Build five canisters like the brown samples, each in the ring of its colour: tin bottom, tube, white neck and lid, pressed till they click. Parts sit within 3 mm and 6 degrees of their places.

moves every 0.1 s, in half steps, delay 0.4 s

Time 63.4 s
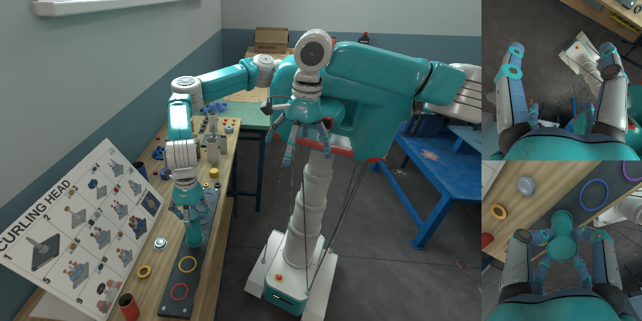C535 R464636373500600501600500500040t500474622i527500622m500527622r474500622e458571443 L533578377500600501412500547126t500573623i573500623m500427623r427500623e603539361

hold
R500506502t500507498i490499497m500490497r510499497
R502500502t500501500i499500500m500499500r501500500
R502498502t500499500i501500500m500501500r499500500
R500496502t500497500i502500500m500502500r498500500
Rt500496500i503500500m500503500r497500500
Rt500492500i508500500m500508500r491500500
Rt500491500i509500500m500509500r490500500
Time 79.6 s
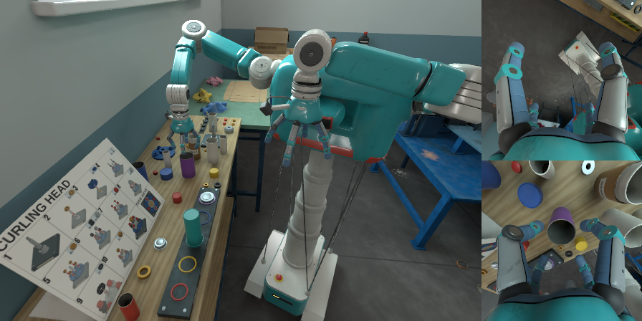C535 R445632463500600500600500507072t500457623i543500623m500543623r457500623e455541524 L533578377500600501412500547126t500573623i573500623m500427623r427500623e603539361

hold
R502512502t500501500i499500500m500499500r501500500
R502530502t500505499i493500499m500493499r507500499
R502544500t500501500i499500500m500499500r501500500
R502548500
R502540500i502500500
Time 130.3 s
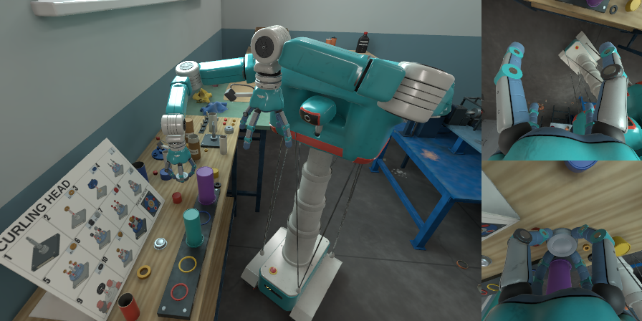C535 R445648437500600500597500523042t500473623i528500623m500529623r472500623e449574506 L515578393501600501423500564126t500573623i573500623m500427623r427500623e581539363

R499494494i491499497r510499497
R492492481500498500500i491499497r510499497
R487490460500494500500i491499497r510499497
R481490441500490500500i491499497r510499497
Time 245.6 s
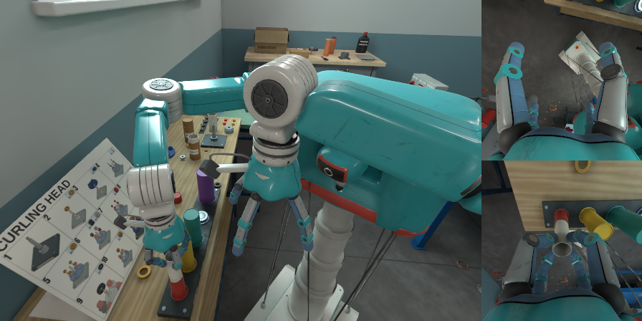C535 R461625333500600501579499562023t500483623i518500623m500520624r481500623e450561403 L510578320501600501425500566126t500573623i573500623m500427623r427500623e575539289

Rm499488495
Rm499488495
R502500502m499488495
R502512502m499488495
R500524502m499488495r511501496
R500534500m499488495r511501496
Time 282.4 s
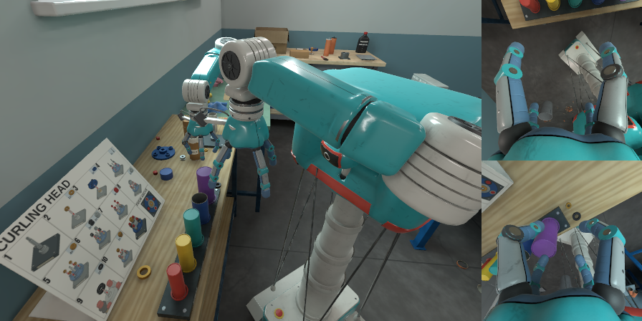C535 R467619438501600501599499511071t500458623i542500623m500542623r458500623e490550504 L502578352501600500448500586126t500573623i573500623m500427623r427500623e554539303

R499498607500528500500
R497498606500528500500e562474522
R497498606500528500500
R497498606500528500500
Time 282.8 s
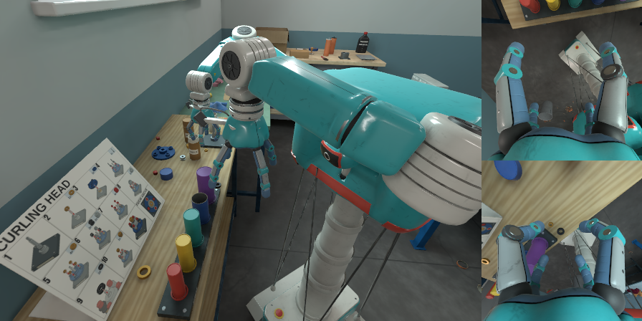C535 R467619461501600500600499491071t500458623i542500623m500542623r458500623e506542516 L502578352501600500448500586126t500573623i573500623m500427623r427500623e554539303

R499498607502528500500
R499498607502526500500
R499498605500526500500
R497498606500528502500e521498507
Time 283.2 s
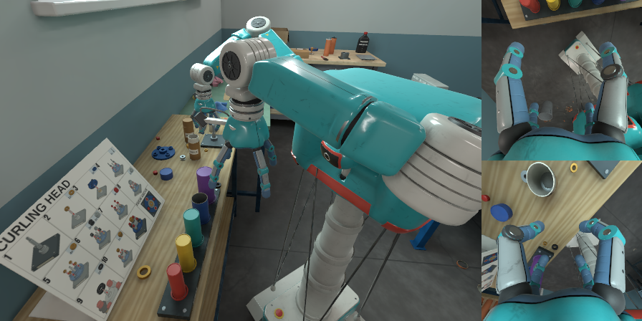C535 R466619481501600500596499472071t500458623i542500623m500542623r458500623e520535521 L502578352501600500448500586126t500573623i573500623m500427623r427500623e554539303

R497500606500528502500
R499500607500528500500
R499500607502528500500
R497502604502526500500
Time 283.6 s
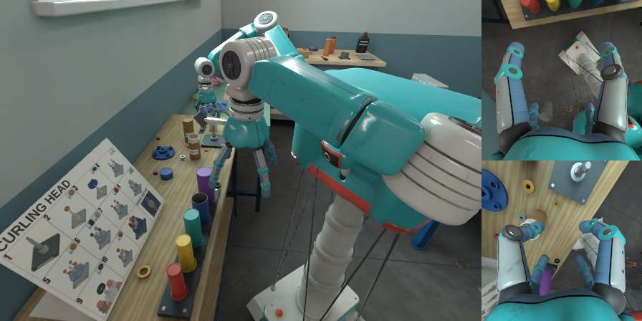C535 R466619507501600500587499451071t500458623i542500623m500542623r458500623e528532522 L502578352501600500448500586126t500573623i573500623m500427623r427500623e554539303

R497506604500526500500
R497510604500528500500
R498516598500526500500
R497524584500522500500
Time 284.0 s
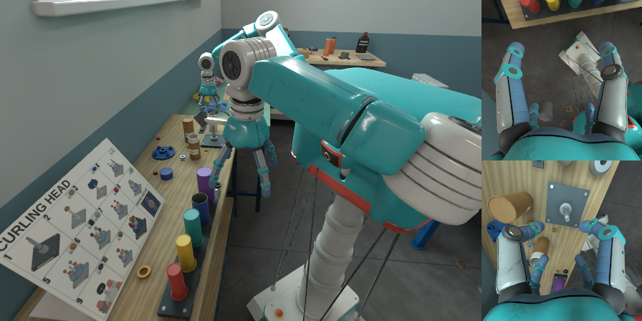C535 R466619531500600500575500434071t500458623i542500623m500542623r458500623e529532523 L502578352501600500448500586126t500573623i573500623m500427623r427500623e554539303

R498528564502516502500
R499528540502510502500
R499526522502506500500
R501520510
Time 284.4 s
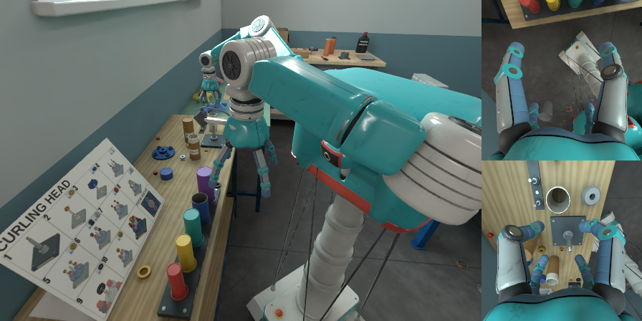C535 R465621550500600500562500421071t500458623i542500623m500542623r458500623e522537523 L502578352501600500448500586126t500573623i573500623m500427623r427500623e554539303

R502512502
R500506500
hold
hold
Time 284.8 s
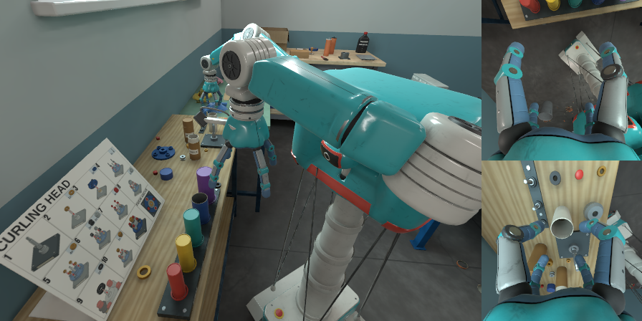C535 R465628563500600500553500415071t500458623i542500623m500542623r458500623e515542522 L502578352501600500448500586126t500573623i573500623m500427623r427500623e554539303

R504512501t500502500i498500500m500497500r502500500
R504526501t500503500i496500500m500496500r504500500
R502536498t500509498i487500498m500486497r513500498
R502540500t500502500i498500500m500498500r502500500
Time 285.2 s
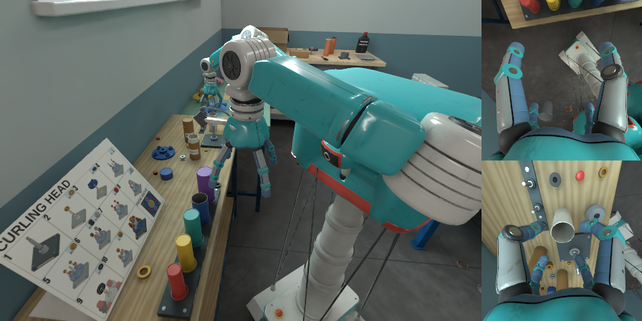C535 R465630563500600500553500415071t500458623i542500623m500542623r458500623e514543521 L502578352501600500448500586126t500573623i573500623m500427623r427500623e554539303

R502534500t500509499i488500498m500488498r512500498
R502524500t500499501i503500501m500504501r497500501
R500516500
R500508500m500506501
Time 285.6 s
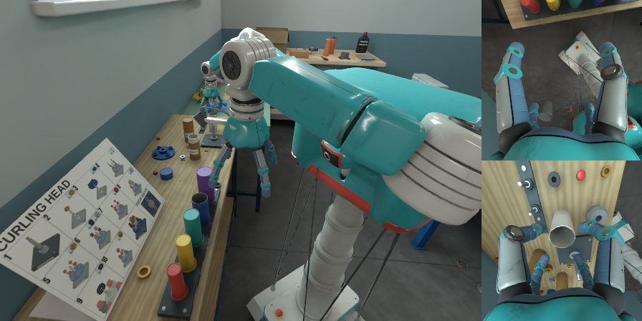C535 R465635563500600500553500415062t500462623i537500622m500537623r463500623e511546521 L502578352501600500448500586126t500573623i573500623m500427623r427500623e554539303

R502502500
hold
R502498500
hold
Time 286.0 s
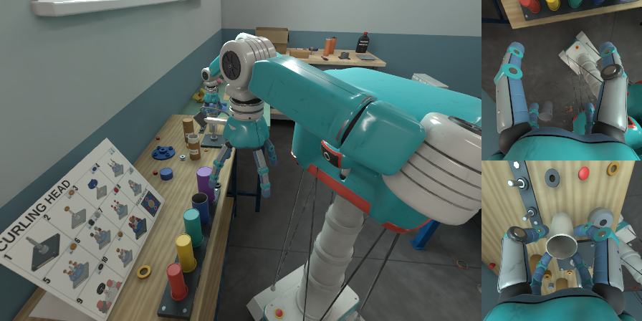C535 R465641563500600500553500415056t500465623i534500623m500534623r466500623e508549520 L502578352501600500448500586126t500573623i573500623m500427623r427500623e554539303

Rt500504500i496500500m500496500r504500500
Rt500512500i488500500m500488500r512500500
Rt500512500m500488500
Rt500505500m500492500
Rt500503498i496500498m500495498r505500498
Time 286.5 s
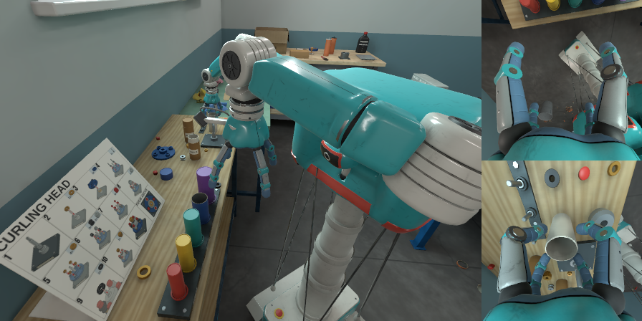C535 R465642563500600501553500415060t500463623i537500623m500537623r463500623e508549520 L502578352501600500448500586126t500573623i573500623m500427623r427500623e554539303

Rt500506497i491500497m500490496r509500496
Ri492500497
hold
hold
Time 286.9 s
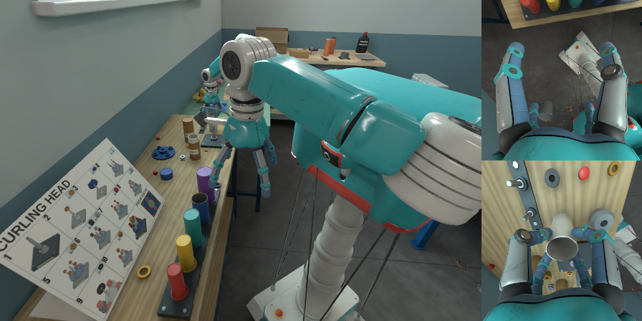C535 R465642563500600501553500415044t500472624i528500623m500529624r471500624e508549520 L502578352501600500448500586126t500573623i573500623m500427623r427500623e554539303

R502482500
R502464498
R502444496500498500500
R501428492
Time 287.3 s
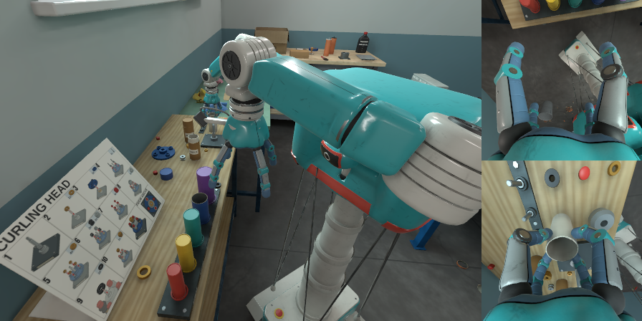C535 R465642563500600501553500415042t500473623i528500623m500528623r472500622e508549520 L502578352501600500448500586126t500573623i573500623m500427623r427500623e554539303

R502414484498496500500
R504404472498492500500
R504404456500486500500
R506414440500482500500
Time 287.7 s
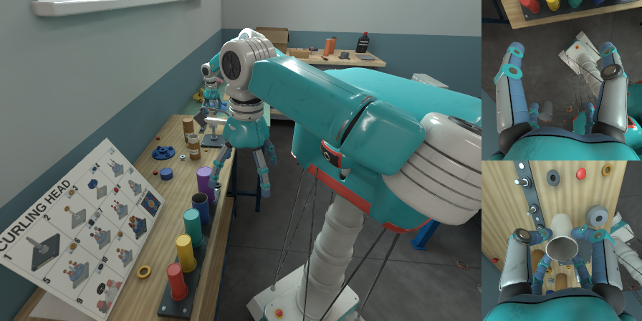C535 R465636563500600501553500415042t500473623i528500623m500528623r472500622e512545521 L502578352501600500448500586126t500573623i573500623m500427623r427500623e554539303

R505428426500480500500
R505440416498476500500e544476502
R504456406498474500500
R504470402498472500500
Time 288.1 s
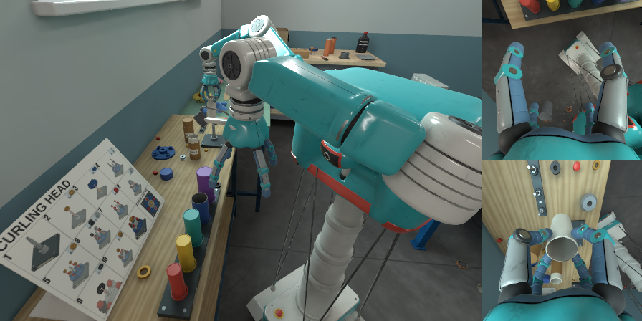C535 R465616556500600500558500419042t500473623i528500623m500528623r472500622e523536523 L502578352501600500448500586126t500573623i573500623m500427623r427500623e554539303

R507482398500472500500
R505490396500470500500
R505494396498470500500
R505498396498472500500
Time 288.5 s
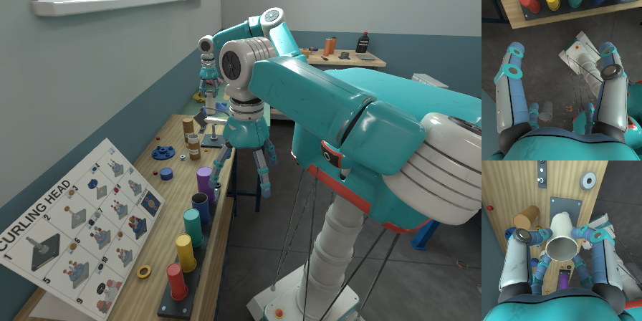C535 R466603535500600500573500432042t500473623i528500623m500528623r472500622e533529523 L502578352501600500448500586126t500573623i573500623m500427623r427500623e554539303

R505498396500472500500e484510502
R505498396500470500500
R505496396498470500500
R505496398498470500500
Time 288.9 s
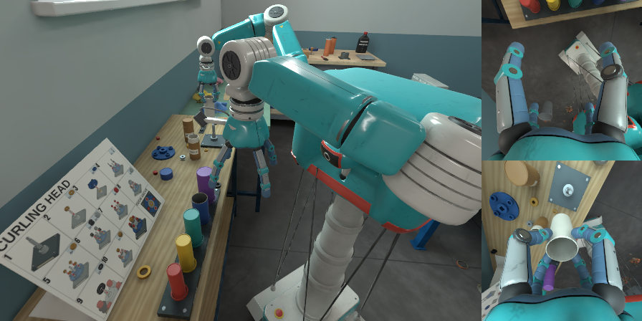C535 R467601513500600500587500450042t500473623i528500623m500528623r472500622e535527522 L502578352501600500448500586126t500573623i573500623m500427623r427500623e554539303

R505496396498470500500
R505498396500472500500
R505498396500472500500i492499497r508499498
R505496396500470500500
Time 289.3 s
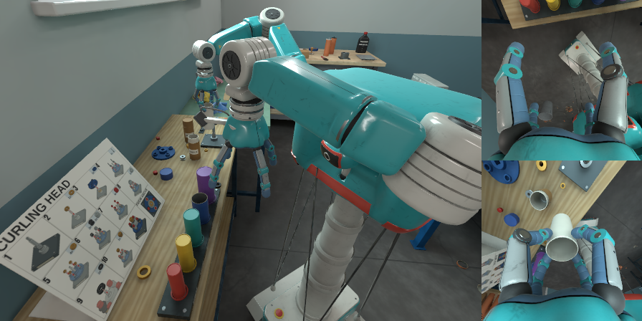C535 R467601493500600501594500467042t500473623i528500623m500528623r472500622e530529522 L502578352501600500448500586126t500573623i573500623m500427623r427500623e554539303

R505496396500470500500
R505496396498470500500
R505496396498470500500
R505496396500470500500e413546439
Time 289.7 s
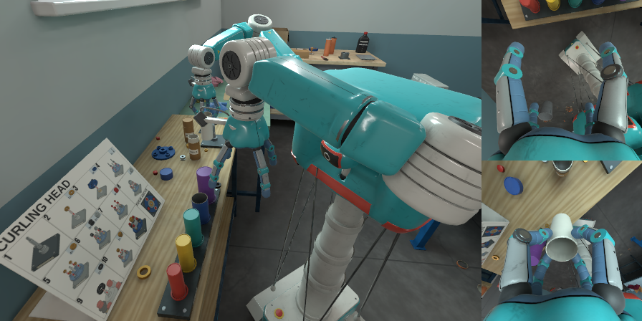C535 R468601467500600500600500491042t500473623i528500622m500528623r472500623e518534520 L502578352501600500448500586126t500573623i573500623m500427623r427500623e554539303

R505498396500472500500i492499497r508499497e418540429
R505496396500472502500i492499497r508499497
R505496398500470502500i492499498r508499498
R505498396500470500500i492499498r508499498
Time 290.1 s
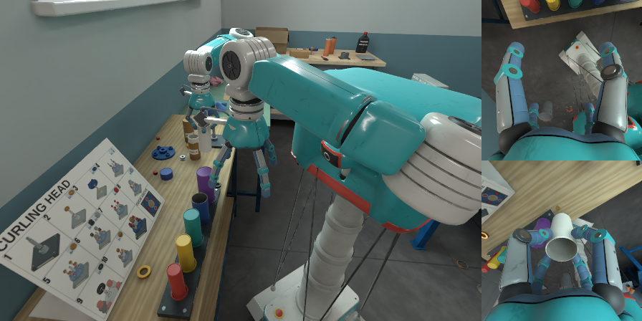C535 R468601447500600500599500511042t500473623i528500622m500528623r472500623e500544512 L502578352501600500448500586126t500573623i573500623m500427623r427500623e554539303

R505500396500470500500i492499498r508499498
R507502398498472500500i492499497r508499497
R505508412498476500500i492499497r508498497
R505516430500480502500i492498497r508498497
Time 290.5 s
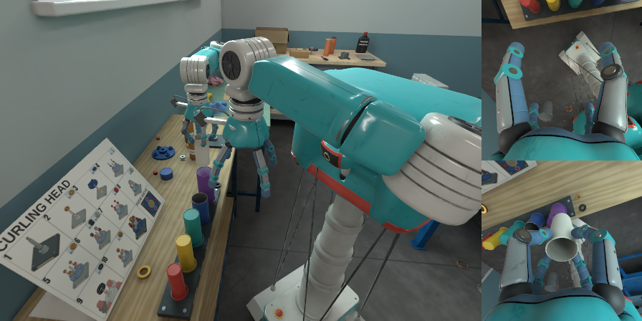C535 R469601421500600500594500535042t500473623i528500622m500528623r472500623e483552495 L502578352501600500448500586126t500573623i573500623m500427623r427500623e554539303

R504524456500486502500i492498498r508498498
R503528478i492498498r508498498
R503524494498498500500i492498498r508498498
R502514500i492498498r508498498
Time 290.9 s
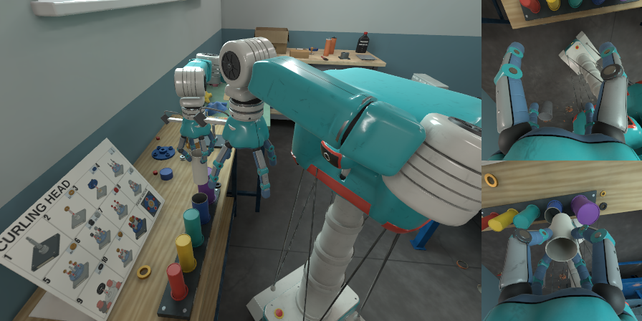C535 R469602403501600500586500551042t500473623i528500622m500528623r472500622e473558474 L502578352501600500448500586126t500573623i573500623m500427623r427500623e554539303

R502506502i492498497r508498497
Ri492498497r508498497
Ri492498497r508498497
Ri492498498r508498498
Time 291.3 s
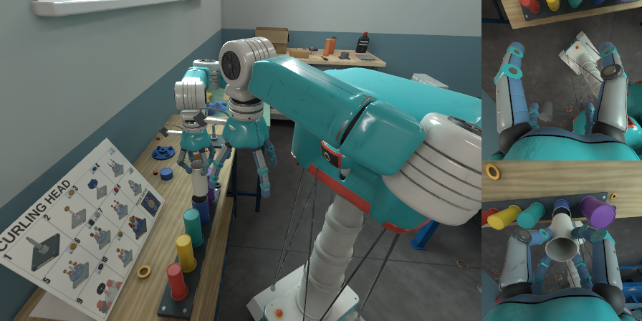C535 R469609396500600499582500557042t500473623i528500622m500528623r472500623e472562467 L502578352501600500448500586126t500573623i573500623m500427623r427500623e554539303

R502498500i492498498r508498498
Ri492498498r508498498
R500498500502500500500i492498498r508498498
R496506501i492498497r508498497
R494514501502500498500i492498497r508498497
R494518501i492498497r508498497
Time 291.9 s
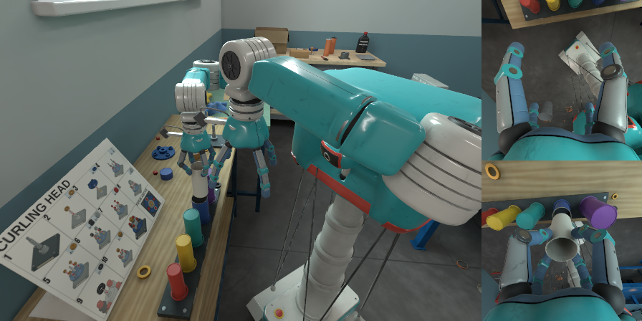C535 R469610396500600499582501557042t500473623i528500622m500528623r472500622e472562468 L502578352501600500448500586126t500573623i573500623m500427623r427500623e554539303

R498516502i493498498r508498498
R500514502i493498498r508498498
R502512500i492498498m499492497r508498498
R502510500i492498498m499492497r508498498
